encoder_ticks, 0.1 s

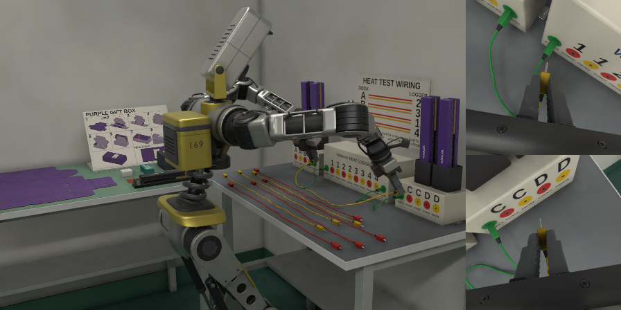R joints 109 56 -123 104 -115 61 -103, 531 -325 905, 47 -18 -87, -35 -94 0, 11. L joints 105 30 -118 102 -112 69 -81, 531 156 905, 46 18 -87, 35 -94 0, 11. Torso joints 378. Base. Camera -602 -1491 1401, 41 88 -23, 90 -43 -3
3286,2690,646,3230,742,2739,878,11,3247,2391,701,3205,771,2837,1123,11,378,0,0,2048

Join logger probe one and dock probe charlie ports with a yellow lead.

3276,2715,643,3217,758,2671,748,0,3230,2365,708,3190,759,2791,1052,0,378,0,0,2048
